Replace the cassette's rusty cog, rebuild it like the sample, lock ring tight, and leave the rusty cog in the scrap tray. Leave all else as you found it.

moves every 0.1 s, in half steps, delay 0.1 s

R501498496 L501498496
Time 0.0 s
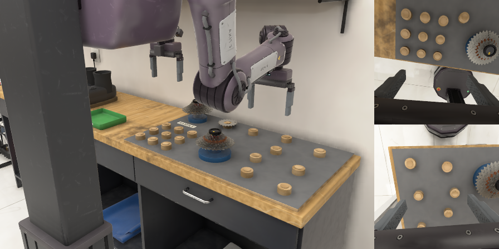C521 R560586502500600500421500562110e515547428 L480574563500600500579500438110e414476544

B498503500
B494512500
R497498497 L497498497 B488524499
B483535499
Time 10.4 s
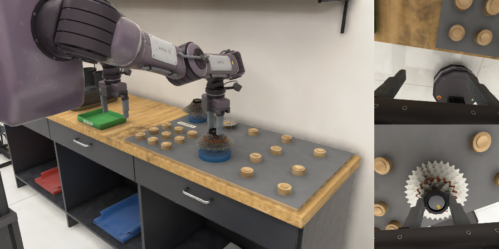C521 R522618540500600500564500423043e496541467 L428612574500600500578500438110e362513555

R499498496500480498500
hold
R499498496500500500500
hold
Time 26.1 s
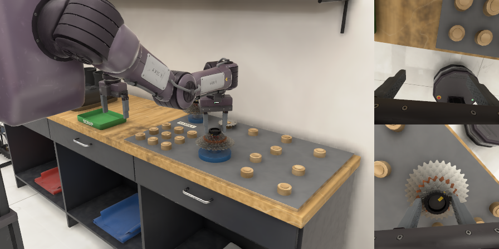C521 R522618540500600500402500521054e487559461 L428612574500600500578500438110e362513555

R499498496500604498500
R499498496500604498500
R499498496502604500500
R499498496502604500500
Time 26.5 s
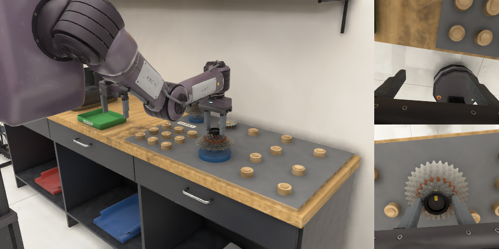C521 R522618540500600500440500580054e482565459 L428612574500600500578500438110e362513555

R499500496500604500500
R500498498500604498500
R500498498500604498500
R500498498500606500500
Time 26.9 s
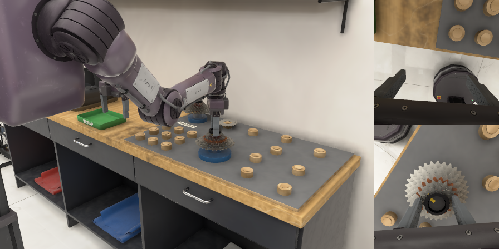C521 R522618540500600500528500596054e480567458 L428612574500600500578500438110e362513555

R499498496500606500500
R499498496500604498500
R501498496502604499500
R501498496502604500500e501486515
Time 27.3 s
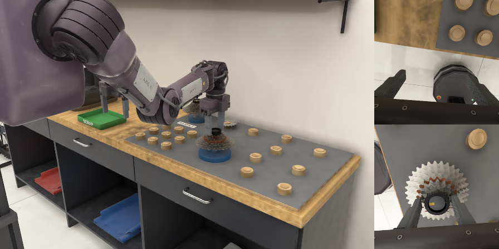C521 R522618540500600500589500545054e479566460 L428612574500600500578500438110e362513555

R501498496500598500500
R499498496500560500500
R499498496500518500500
hold
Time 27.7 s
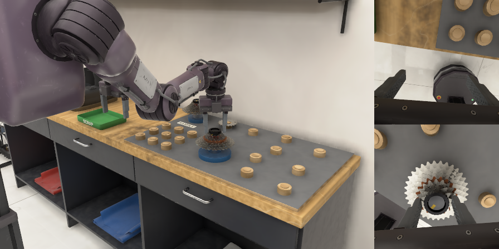C521 R522618539500600500600500499054e479564461 L428612574500600500578500438110e362513555

R501498496500498500478
hold
hold
R499498498
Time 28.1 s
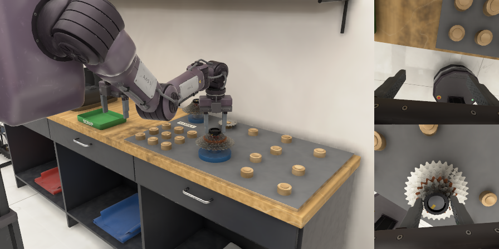C521 R522618539500600500600500500044e479564462 L428612574500600500578500438110e362513555

hold
hold
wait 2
R499498496500458500500
R499498496500414500500
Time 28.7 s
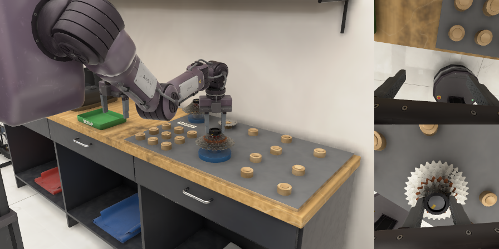C521 R522618539500600500600500505044e479565461 L428612574500600500578500438110e362513555

R499498496500402500500
R499498496500400500500
R499498498500400500500
R499498498500402500500
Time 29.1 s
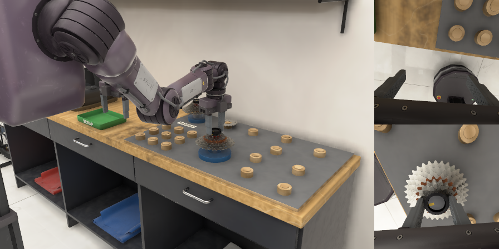C521 R522618539500600500569500573044e479566459 L428612574500600500578500438110e362513555

R499498498500402500500
R499498496500402500500
R499498496500400500500
R499498496500402500500
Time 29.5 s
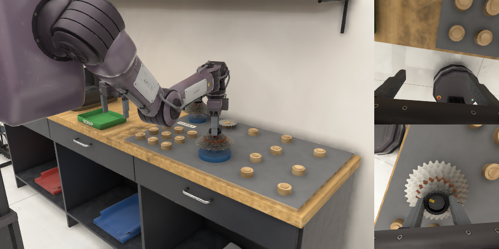C521 R522618540500600500499500600044e481566459 L428612574500600500578500438110e362513555

R499498498500402500500e520480509
R499498498500400500500
R499498496500400500500
R499498496500402500500
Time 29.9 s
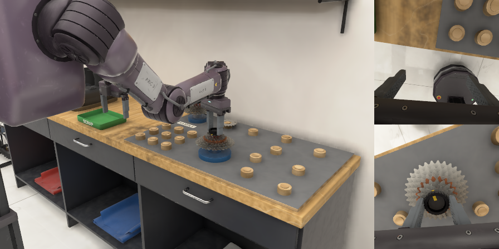C521 R522618540500600500423500563044e484563460 L428612574500600500578500438110e362513555

R499498496500402500500e530466513
R499498496500402500500 L503498497500500500489
R499498496500400500500 L518498492500502500500
R499498496500400500500 L533498490502504500500
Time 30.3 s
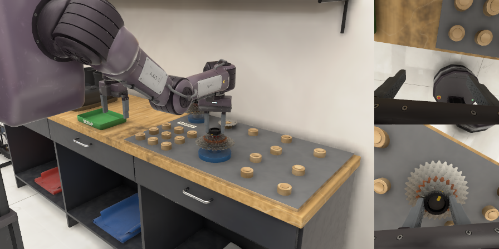C521 R522618540500600500400500501044e489557462 L429612574500600500578500438110e364513555

R499498496500402500500 L553498486502506500500
R499498496500402500500 L566498483500508500500
R499498496500402500500 L570498482500508500500
R499498496500402500500 L570498482500508500500
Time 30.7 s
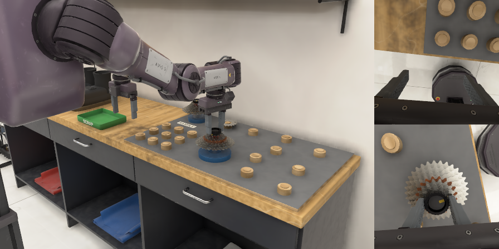C521 R522618540500600500435500424044e494550464 L443612570500600500574500433099e377515555

R499498496500402500500 L570500482500508500500
R499498496500400500500 L568500484500508498500e572502483
R499498496500400500500 L557498487500508498500
R499498496500408500500 L542496490502506500500
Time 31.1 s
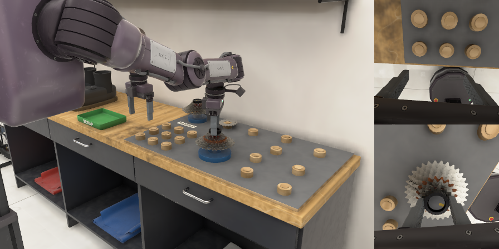C521 R522618540500600500497500400044e496544466 L457612567500600500570500429099e391515551

R499498496500444498500 L520498493
hold
hold
L499498498
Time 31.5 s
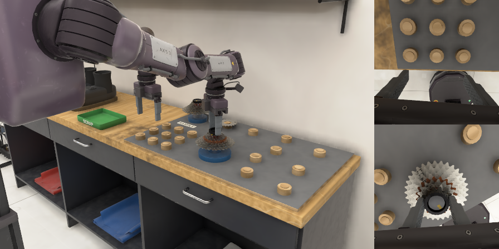C521 R522618540500600500531500405044e496543466 L461612567500600500569501428099e394515550

hold
R499498498502500500500
hold
R499498496 L497496497
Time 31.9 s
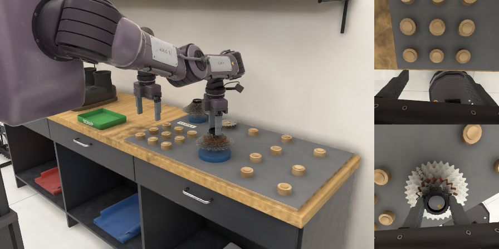C521 R522618540500600500531500405044e496543466 L461612567500600500569501428099e394515550

hold
L499498498
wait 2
R499498496500502498540
R499498496500502498540
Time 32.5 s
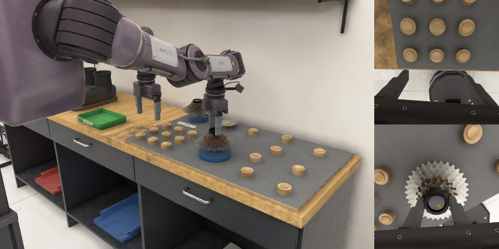C521 R522618540500600500531500405044e496543466 L461611566500600500569501428099e393515550

R499498496500500500540
R499498496500500500540
R497498497500500500533
hold
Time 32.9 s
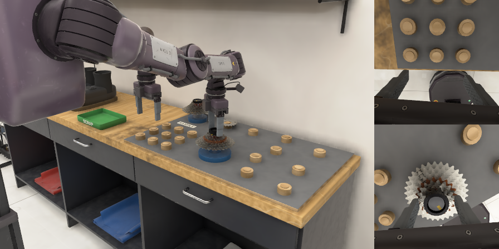C521 R523618540500600500531500405078e496543466 L461612566500600500569501428099e393515550

hold
hold
hold
hold
R497504495
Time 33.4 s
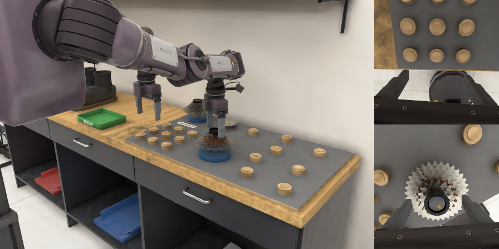C521 R523618540500600500531500405089e496542466 L461611566500600500569501428099e393515550

R497516495
R497522495
R497518495
R497510495
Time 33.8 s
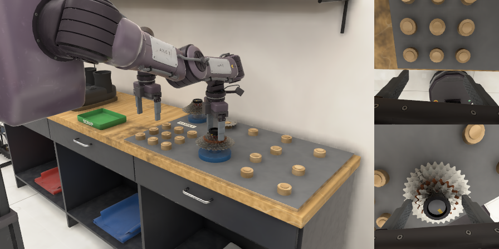C521 R523622540500600500531500405089e496543466 L461611566500600500569501428099e393515550

hold
hold
R497496495500500498473
hold
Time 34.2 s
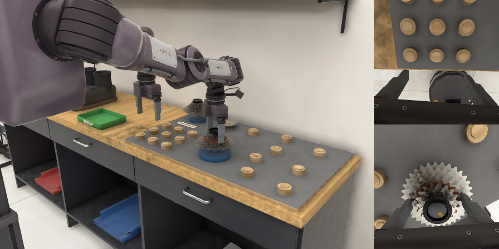C521 R523623540501600500531500405089e495544466 L461611566500600500569501428099e393515550

hold
hold
hold
hold
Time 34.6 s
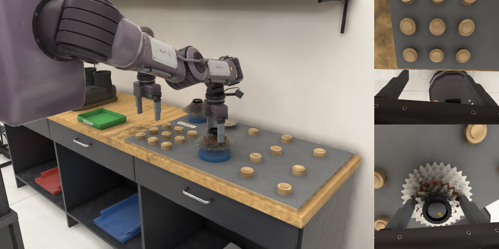C521 R523623540501600500531499405081e495544466 L461611566500600500569501428099e393515550

R497496495502500500490
R497488495502500500490
R497480495500500500490
hold
R495492495
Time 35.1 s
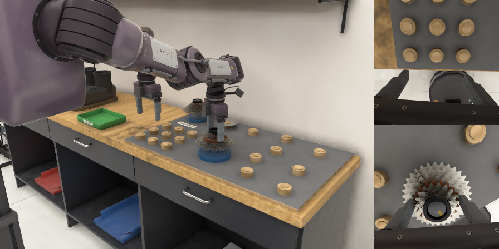C521 R523621540501600500531500405081e496544466 L461611566500600500569501428099e393515550

hold
hold
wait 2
R497500495
R497504495
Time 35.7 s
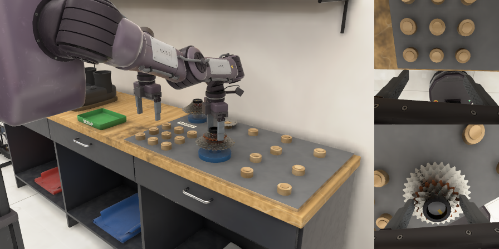C521 R523621540501600500531500405081e496544466 L461611566500600500569501428099e393515550

R497506495
R497504495500500500510
R495502495500500500506
hold
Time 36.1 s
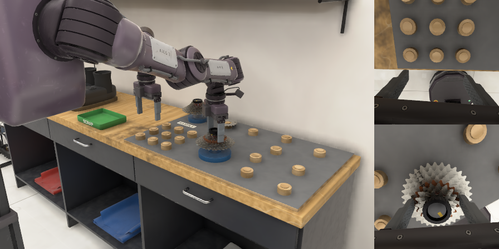C521 R523623540501600500531500405081e496544466 L461611566500600500569501428099e393515550

hold
hold
hold
hold
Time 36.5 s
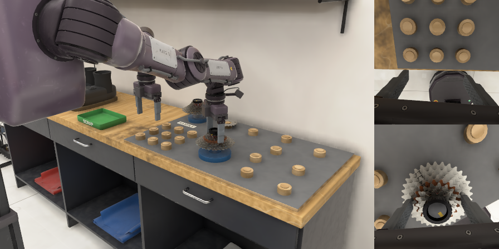C521 R522623540500600500531500405087e495544466 L461611566500600500569501428099e393515550

R498494493
hold
R497494495
hold
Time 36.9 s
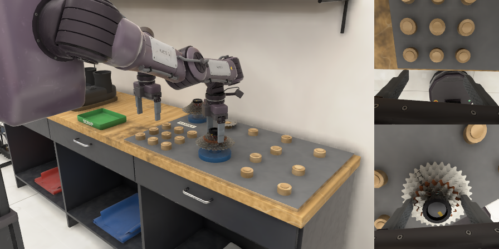C521 R523622540501600500531500405087e496544466 L461611566500600500569501428099e393515550

R497496495
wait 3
R496496493
hold
hold
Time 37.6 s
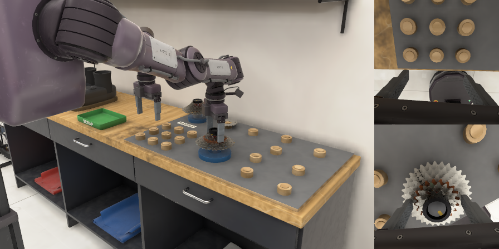C521 R522622540501600500531500405087e496544466 L461611566500600500569501428099e393515550

hold
hold
R497498495502500500475
hold
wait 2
